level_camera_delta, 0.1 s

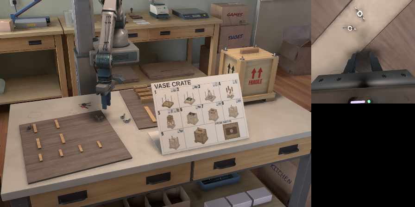R -231 695 1415, -1 100 0, -30 0 -95, 33. Base. Camera 776, 1 44 90, 100 -1 0

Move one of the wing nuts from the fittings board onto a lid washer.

R470511483500501501500 B500500500
